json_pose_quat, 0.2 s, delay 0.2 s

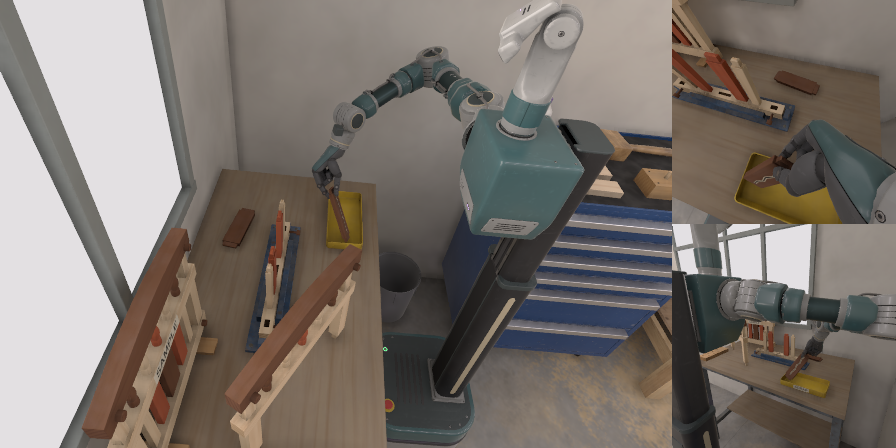R 402 -200 144, -36 50 -79, 91 -1 -42, 0, tips 15 36 123, 16 58 125, 7 45 63, -10 43 56, -22 42 51. Base. Camera 428 755 951, -4 -72 -70, -99 -4 9
{"arm": {"position": [0.402, -0.200, 0.144], "rotation": [0.325, -0.710, -0.624, -0.031], "gripper": 0.000, "thumb": [0.015, 0.036, 0.123], "index": [0.016, 0.058, 0.125], "middle": [0.007, 0.045, 0.063], "ring": [-0.010, 0.043, 0.056], "little": [-0.022, 0.042, 0.051]}, "base": [0.000, 0.000, 0.000]}

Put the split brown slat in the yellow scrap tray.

{"arm": {"position": [0.387, -0.246, 0.104], "rotation": [0.291, -0.711, -0.640, 0.007], "thumb": [0.023, 0.076, 0.100], "index": [0.026, 0.015, 0.097], "middle": [0.007, 0.045, 0.062], "ring": [-0.010, 0.044, 0.055], "little": [-0.021, 0.041, 0.051]}}
